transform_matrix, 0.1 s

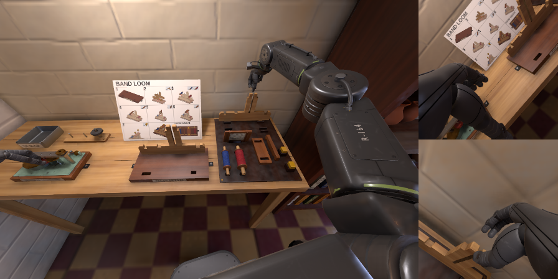R 728 -392 222, 0 0 -100, 98 -21 0, 31, tips 13 17 105, 20 60 105, 5 61 105, -8 34 55, -18 33 49. L 402 380 237, 0 0 -100, -91 42 0, 81, tips 13 10 103, 18 -89 104, 3 -90 105, -11 -90 102, -24 -88 86. Base. Head -14 46. Camera 132 -19 541, 67 -17 -72, -25 -97 0
right matrix: 0.212 0.977 -0.001 0.728 0.977 -0.212 0.000 -0.392 0.000 -0.001 -1.000 0.222; gripper: 0.031; thumb: 0.013 0.017 0.105; index: 0.020 0.060 0.105; middle: 0.005 0.061 0.105; ring: -0.008 0.034 0.055; little: -0.018 0.033 0.049
left matrix: -0.420 -0.908 0.003 0.402 -0.908 0.420 -0.002 0.380 0.000 -0.004 -1.000 0.237; gripper: 0.081; thumb: 0.013 0.010 0.103; index: 0.018 -0.089 0.104; middle: 0.003 -0.090 0.105; ring: -0.011 -0.090 0.102; little: -0.024 -0.088 0.086
base: 0.000 0.000 0.000
head: -0.249 0.800

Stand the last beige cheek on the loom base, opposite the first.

right matrix: 0.217 0.976 0.002 0.728 0.976 -0.217 -0.001 -0.392 0.000 0.003 -1.000 0.208; middle: 0.006 0.060 0.105
